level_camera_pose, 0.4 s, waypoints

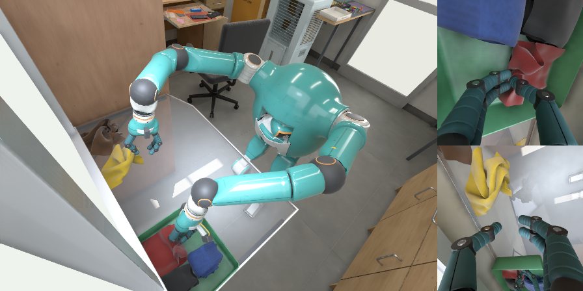R -188 606 437, -13 99 -10, 89 16 42, 28, tips 0 -23 145, 12 22 146, -12 22 147. L -38 699 178, -27 94 -22, -72 -35 -60, 0, tips 0 7 146, 12 -6 147, -12 -6 147. Base. Camera 1574, 9 78 62, 99 -12 0
R453651359487599490589516542028t500500500i500500500m500500500 L490675294473594478428465440000t500500500i500500500m500500500 B500500500

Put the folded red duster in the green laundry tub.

R453651359487599490589516542029 L490669296473594479428466440000t500476486i500520489m500520490
